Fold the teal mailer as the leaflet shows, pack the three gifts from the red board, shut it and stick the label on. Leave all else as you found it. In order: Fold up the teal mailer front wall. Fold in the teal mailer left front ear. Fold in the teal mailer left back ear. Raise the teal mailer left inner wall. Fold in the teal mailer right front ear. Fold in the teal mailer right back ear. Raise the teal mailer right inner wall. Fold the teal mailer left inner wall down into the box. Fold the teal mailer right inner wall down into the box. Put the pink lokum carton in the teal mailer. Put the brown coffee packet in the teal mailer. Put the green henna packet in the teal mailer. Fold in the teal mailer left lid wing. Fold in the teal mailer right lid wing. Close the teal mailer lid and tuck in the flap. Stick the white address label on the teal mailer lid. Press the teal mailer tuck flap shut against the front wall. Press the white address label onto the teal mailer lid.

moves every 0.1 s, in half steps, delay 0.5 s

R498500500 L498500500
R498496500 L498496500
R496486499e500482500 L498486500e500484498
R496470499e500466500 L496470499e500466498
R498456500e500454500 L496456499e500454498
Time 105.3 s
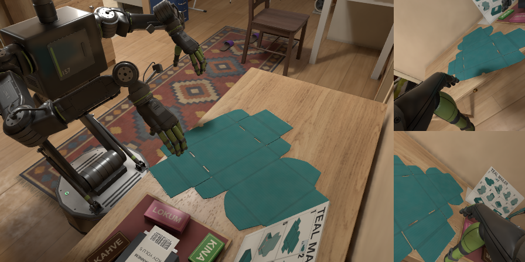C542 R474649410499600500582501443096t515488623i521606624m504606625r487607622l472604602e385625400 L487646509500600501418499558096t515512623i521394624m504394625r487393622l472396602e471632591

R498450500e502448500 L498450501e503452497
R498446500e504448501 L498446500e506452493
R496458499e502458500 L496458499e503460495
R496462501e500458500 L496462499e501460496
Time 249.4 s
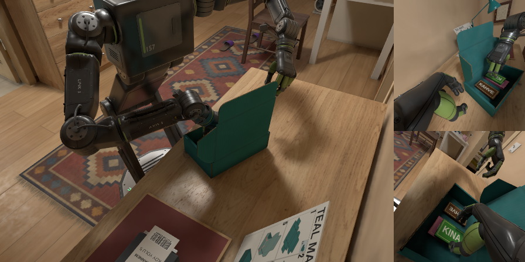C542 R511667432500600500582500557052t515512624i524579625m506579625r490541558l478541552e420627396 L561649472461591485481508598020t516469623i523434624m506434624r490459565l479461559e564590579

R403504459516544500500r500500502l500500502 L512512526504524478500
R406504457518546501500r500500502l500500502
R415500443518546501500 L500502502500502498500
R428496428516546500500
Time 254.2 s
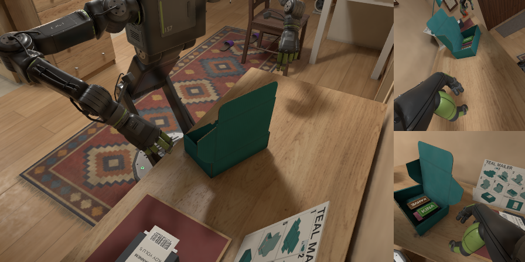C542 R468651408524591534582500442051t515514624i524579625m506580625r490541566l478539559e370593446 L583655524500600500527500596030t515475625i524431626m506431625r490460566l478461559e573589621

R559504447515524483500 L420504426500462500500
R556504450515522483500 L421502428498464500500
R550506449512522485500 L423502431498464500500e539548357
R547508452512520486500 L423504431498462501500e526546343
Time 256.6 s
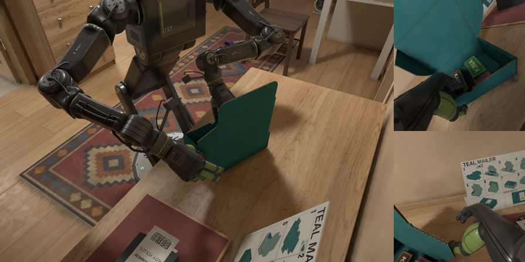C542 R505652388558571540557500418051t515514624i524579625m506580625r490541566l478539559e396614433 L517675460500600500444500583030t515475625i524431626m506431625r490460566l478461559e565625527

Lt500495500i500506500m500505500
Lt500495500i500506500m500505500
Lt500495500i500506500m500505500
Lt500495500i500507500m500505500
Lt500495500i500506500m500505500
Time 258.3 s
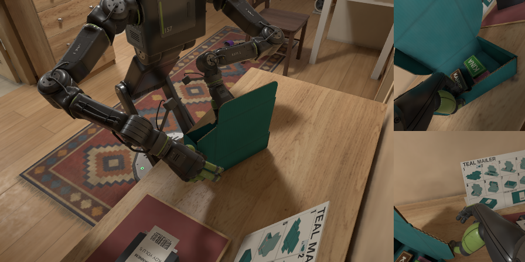C542 R505652388558571540557500418051t515514624i524579625m506580625r490541566l478539559e396614433 L517675460500600500444500583000t515460624i525448626m505447624r490460564l479461557e565626527

L499502504
L499508504
L499516504r499499499l500499498e500498498
L499524504
L499530504
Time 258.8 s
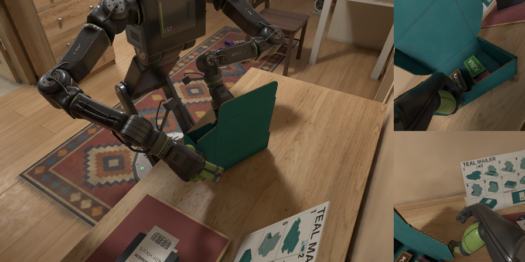C542 R505652388558571540557500418051t515514624i524579625m506580625r490541566l478539559e396614433 L517676460500600500444500583000t514460624i524448626m502448624r491460559l479461554e565626527

Lr500499499l500499499
hold
hold
Li495517492r500498499
R499500506
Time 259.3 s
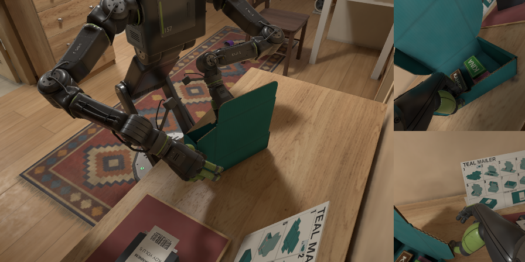C542 R504652388558571540557500418051t515514624i524579625m506580625r490541566l478539559e397614433 L517676460500600499444501583000t514460624i524449626m502448624r490459557l478459552e565625527

R488502522504502501500
R476506539507502504500
R474506547505500503500e489490501
R478504546
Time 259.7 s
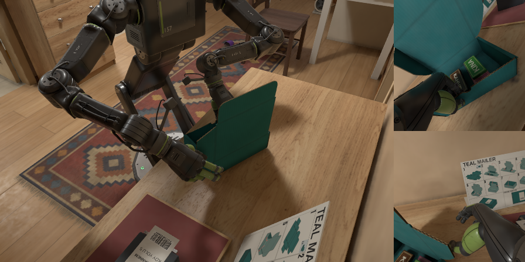C542 R505652388558571540557500418051t515514624i524579625m506580625r490541566l478539559e397615433 L518676460500600499444501583000t514460624i524449626m502448623r490459556l478458551e565625527

R486502546t499499500
R494506548
R507500547
R515494545t502495500
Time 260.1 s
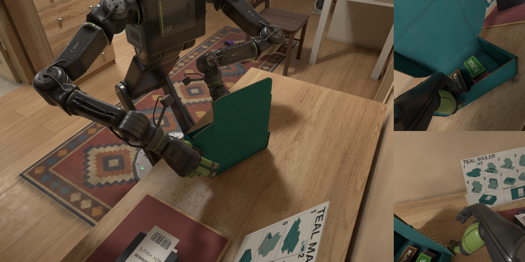C542 R501653393557571542556504417050t516515624i524579625m506580625r490541566l478539559e393613434 L518676460500600499444501583000t514460624i524449626m502448623r490457556l478458551e565625527

R525484539
R531478533t504493501
R537474524t505494501
R539474516t506495501
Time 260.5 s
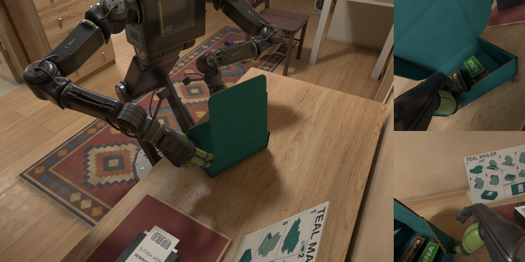C542 R499653402557571542556504417047t513518624i524579625m506580625r490541566l478539559e387609436 L518676460500600499444501583000t513460624i524449626m502448623r490457556l478458551e565625527

R541474510
R542476507t503504500i500497500m500497500
R528486505t502510499i499496499
R512494503t501515498i499494499m500495499r500500497l501500498
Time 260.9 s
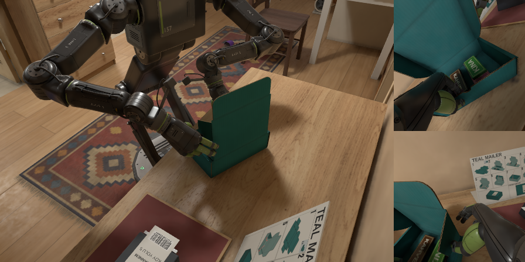C542 R503650409557571542556504417051t512514624i524579625m506580625r490541566l478539559e387609436 L518676460500600499444501583000t514460624i524449626m502448623r490457556l478458551e565625527

R504498501t501506500i500499500m500499500
Rt501505500i500497501m500497500r500500497l500500498
R504500501t502504500i500497500m500497500
R504500501i500496500m500496500l500500499
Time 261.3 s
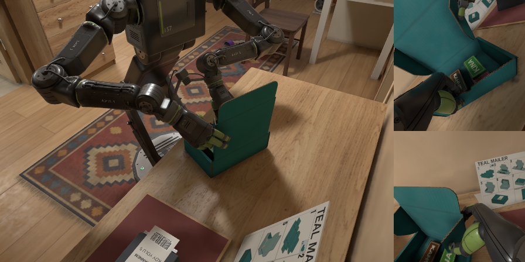C542 R512645410557571542557504418052t514512625i524578625m506578625r490541566l478539559e394611433 L518676460500600499444501583000t514460624i524449626m502448623r490457556l478458551e565625527

R504498501t502506499i500496499m500496499
hold
R504498501t502506500i500497500m500498500
Rt501507499i500496500m500498500r500501499l500501499
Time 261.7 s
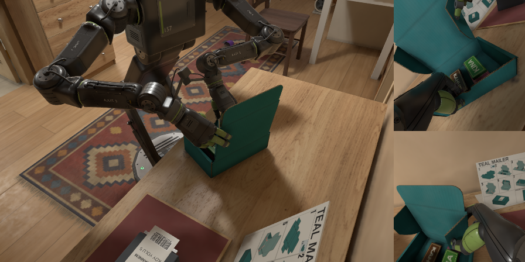C542 R512644410557571542557504418040t514520624i523574625m506575625r490541563l479540557e395611432 L518676460500600499444501583000t514460624i524449626m502448623r490457556l478458551e565625527

R504498501t501508499i500496500m500497500r500501498l500501498
Rt501510498i500494499m500496499r500501498
R504500501t502510498i500494499m500495499r500501497l500500498
R504500501t502510498i500493499m500495499
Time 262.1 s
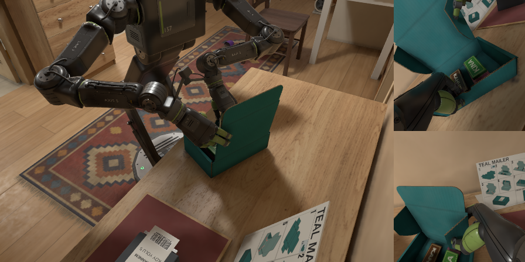C542 R513644410557571542556504418034t514522624i523571625m506571624r490540562l479540556e396611432 L518676460500600499444501583000t514460624i524449626m502448623r490457556l478458551e565625527

R504498501t501510498i499493499m500495499
Rt501510498i499493499m500495499
Rt501511497i499493498m500495499
Rt501512497i500493498m500495499
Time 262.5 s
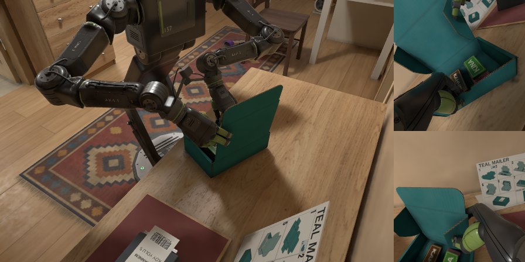C542 R514643410557571542556504418026t514527623i523568625m506568624r490542560l478540554e396611432 L518676460500600499444501583000t514460624i524449626m502448623r490457556l478458551e565625527

Rt501512497i500493498m500494499r500500501
Rt501511497i499493498
Rt501511496i499492498m500494498r499500500
R500500502t500511496i499492498m500494498
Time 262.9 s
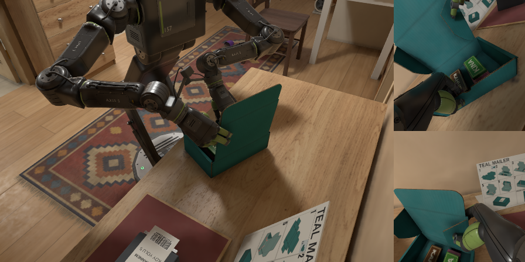C542 R514643409557571542556504418016t515532623i523563625m506563623r490542559l478540553e397612432 L518676460500600499444501583000t514460624i524449626m502448623r490457556l478458551e565625527

Rt500512496i499492498m500493498
Rt500514495i499491497r500500499
Rt501511496i499494498m500495498
R499500504t500504498i500498499m500499499
